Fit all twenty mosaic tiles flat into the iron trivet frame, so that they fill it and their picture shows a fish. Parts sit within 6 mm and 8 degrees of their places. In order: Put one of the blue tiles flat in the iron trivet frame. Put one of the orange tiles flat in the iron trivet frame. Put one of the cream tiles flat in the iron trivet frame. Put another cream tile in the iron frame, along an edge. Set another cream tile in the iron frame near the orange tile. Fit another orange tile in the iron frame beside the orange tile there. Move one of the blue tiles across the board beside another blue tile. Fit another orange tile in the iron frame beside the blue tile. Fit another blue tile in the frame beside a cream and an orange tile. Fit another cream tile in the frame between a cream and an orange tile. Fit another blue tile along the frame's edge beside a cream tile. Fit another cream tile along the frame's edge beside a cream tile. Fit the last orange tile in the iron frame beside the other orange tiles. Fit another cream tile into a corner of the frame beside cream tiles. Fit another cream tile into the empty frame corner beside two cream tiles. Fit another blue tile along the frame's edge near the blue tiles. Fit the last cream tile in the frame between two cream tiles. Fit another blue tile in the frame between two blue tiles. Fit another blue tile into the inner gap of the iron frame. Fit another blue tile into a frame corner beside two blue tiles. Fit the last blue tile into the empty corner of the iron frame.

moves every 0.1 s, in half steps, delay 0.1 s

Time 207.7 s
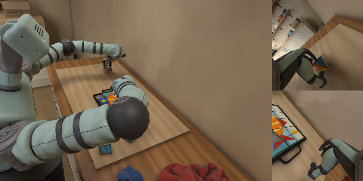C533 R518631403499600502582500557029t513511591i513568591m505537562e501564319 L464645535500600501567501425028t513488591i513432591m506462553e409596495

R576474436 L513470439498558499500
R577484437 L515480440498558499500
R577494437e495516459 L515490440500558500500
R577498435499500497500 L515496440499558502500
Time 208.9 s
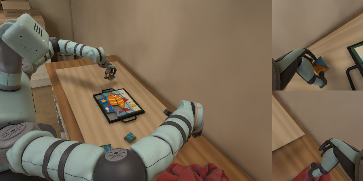C533 R566626364499600501582500558029t513511591i513568591m505537562e499575293 L475640495500600501442501418028t513488591i513432591m506462553e390596501

R502496496 L514496441498558499500
L514498441498558499500
L514498441498558499500
L515498440498558499500
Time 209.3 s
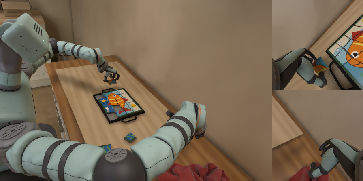C533 R567625363500600501582500558029t513511591i513568591m505537562e499575293 L478640483500600501412500452028t513488591i513432591m506462553e388599502

L514496441498558499500
L514496441498560499500
L515498440498560499500
L514498441500558500500
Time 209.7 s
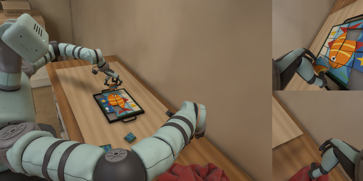C533 R567625363500600501582500558029t513511591i513568591m505537562e499575293 L481640469500600501400500495028t513488591i513432591m506462553e391602501

L514498441500558500500
L514496441497558501500
L514496441497558501500
L514496441500558500500
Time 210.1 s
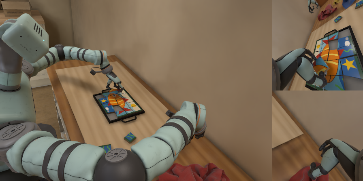C533 R567625363500600501582500558029t513511591i513568591m505537562e499575293 L485640456500600500408500539028t513488591i513432591m506462553e398606500

L512498440501558498500
L512498440498560499500
L514498441500558500500
L513508443500556500500
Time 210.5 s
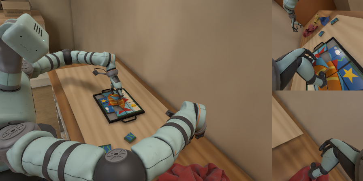C533 R567625363500600501582500558029t513511591i513568591m505537562e499575293 L488640443500600500434500575028t513488591i513432591m506462553e409610495

L511516447498552499500
L507520463499538497500
L504516477501522498500
L500508491500510500500
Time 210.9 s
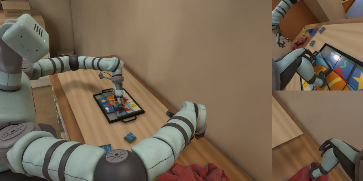C533 R567626363500600501582500558029t513511591i513568591m505537562e499575293 L491644433500600500463500593028t513488591i513432591m506462553e420615488

L496500498
hold
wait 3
R496496503 L499498502
L498498504
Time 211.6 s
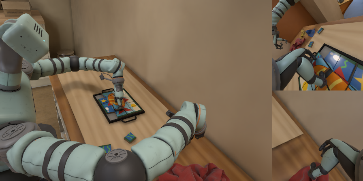C533 R567625363500600501582500558029t513511591i513568591m505537562e499575293 L491645433500600500466500594028t513488591i513432591m506462553e422616487

R495494502
hold
hold
hold
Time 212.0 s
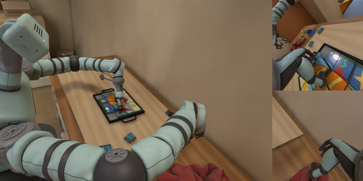C533 R567625363500600501582500558029t513511591i513568591m505537562e499575293 L491645433500600500466500594028t513488591i513432591m506462553e421616487

L499502502497500510500
L500508504492500519500
L501506503
L499504502498500504500
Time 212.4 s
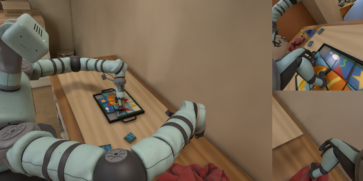C533 R567625363500600501582500558029t513511591i513568591m505537562e499575293 L491647433492600496466501594028t513488591i513432591m506462553e423616486

L496504500
L496506500
L497506501
L497504501
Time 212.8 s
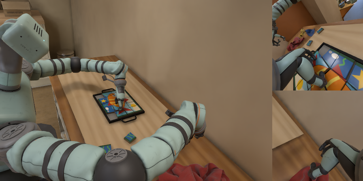C533 R567625363500600501582500558029t513511591i513568591m505537562e499575293 L491648433491600496466501594028t513488591i513432591m506462553e423617486

hold
L498498499
hold
hold
L497498501496500507500
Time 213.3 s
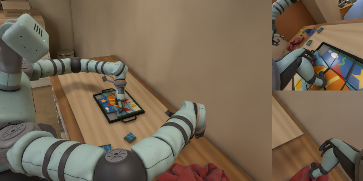C533 R567625363500600501582500558029t513511591i513568591m505537562e499575293 L491649433491600496466501594028t513488591i513432591m506462553e423617486

L497498501495500513500t501495499i500506499
Lt500498500i500502500
L498496499499500502500t500501500i500499500
R497496501 L496490500t498501500i500498500
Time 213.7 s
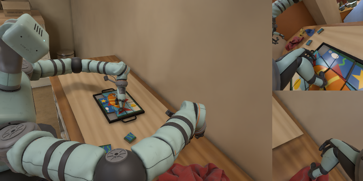C533 R567625363500600501582500558029t513511591i513568591m505537562e499575293 L491649433485599494466501594028t513488591i513432592m506462553e425617485

L496482498t500499500i501500500
L495476484t500500499i500501500m500501503
L494472465501502498500t501500500m500500505
L490472435503504495500m500500505
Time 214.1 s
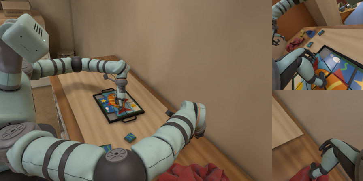C533 R567625364500600501582500558029t513511591i513568591m505537562e499575293 L491646431485599494466501594027t513488591i513432592m506463555e425615484

L488474409502506492500m500500505
L486484397502506492500m500500504
L485492394501506494500m500501503
L485496394501506494500
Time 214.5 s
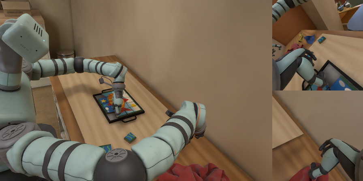C533 R567625363500600501582500558029t513511591i513568591m505537562e499575293 L489642411490599497470500595028t513488591i513433592m506463561e431613480

L485498394502506492500m500500501
L485506394502506492500
L484516396500506491500
L485520398500506491500
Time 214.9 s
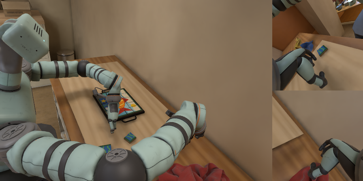C533 R567625363500600501582500558029t513511591i513568591m505537562e499575293 L486643387495600499475499597027t513488591i513433592m506463562e440613469

L487522406501506494500
L490522431500504496500
L492518457500502496500
L494510481
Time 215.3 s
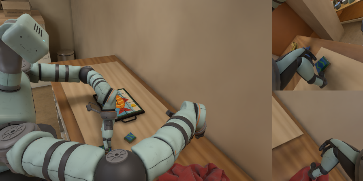C533 R567625363500600501582500558029t513511591i513568591m505537562e499575294 L484649369499600500478499598027t513488591i513433592m506463562e447615456

hold
L497496501498500499500
L497496501
L497498501
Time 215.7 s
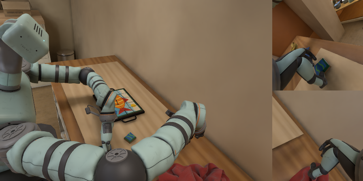C533 R567625364500600501582500558029t513511591i513568591m505537562e499575294 L484650367500600500479500598027t513488591i513433592m506463562e447616454

L499502502
L499506502
L497508501
L497506501t500497500i500503500
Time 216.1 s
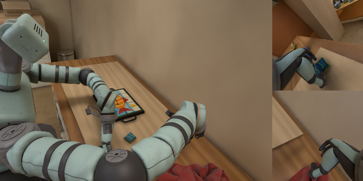C533 R567625363500600501582500558029t513511591i513568591m505537562e499575294 L484651367500600500479500598027t513488591i513433592m506463562e447617454

Lt500495500i500505500
hold
Li501505500
Lt499503500i500501500
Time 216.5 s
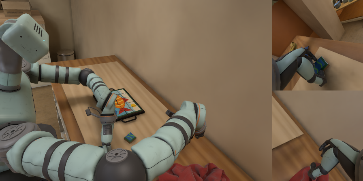C533 R567625363500600501582500558029t513511591i513568591m505537562e499575294 L484652367500600500479500598022t513485591i513436592m506463562e447618454

Lt500500499i501503499
Lt500497498i500505498m500500498
Lt501495498i501506498m500500497
Lt500494499i501507498
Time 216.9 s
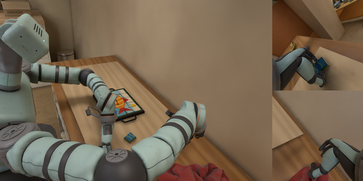C533 R567625363500600501582500558029t513511591i513568591m505537562e499575294 L484652367500600500479500598023t513486591i514437591m506463561e447618454

Lt500494499m500500497
Lm500500497
L497494501
hold
